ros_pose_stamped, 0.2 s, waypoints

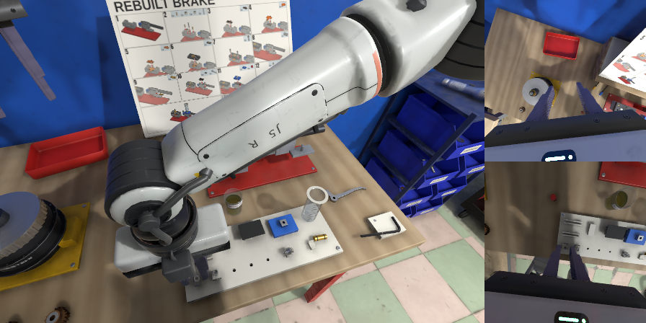R 268 83 61, 0 0 -100, 29 -96 0, 22. L 455 341 286, 18 18 -97, 70 -71 0, 58. Base. Head 0 48. Camera 149 0 481, 67 0 -74, 0 -100 0
right_pose: {position: {x: 0.2680, y: 0.0832, z: 0.0612}, orientation: {x: 0.989, y: 0.145, z: -0.002, w: 0.002}}
right_gripper: {position: 0.0222}
left_pose: {position: {x: 0.4553, y: 0.3412, z: 0.2864}, orientation: {x: -0.917, y: -0.377, z: -0.121, w: 0.049}}
left_gripper: {position: 0.0576}
base: {forward: 0.0000, left: 0.0000, turn_left: 0.000}
head: {pan: 0.000, tilt: 0.836}

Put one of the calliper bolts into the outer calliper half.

right_pose: {position: {x: 0.2678, y: 0.0832, z: 0.0413}, orientation: {x: 0.989, y: 0.145, z: 0.003, w: -0.002}}
left_pose: {position: {x: 0.4553, y: 0.3408, z: 0.2860}, orientation: {x: -0.916, y: -0.378, z: -0.120, w: 0.051}}
head: {pan: -0.016, tilt: 0.837}
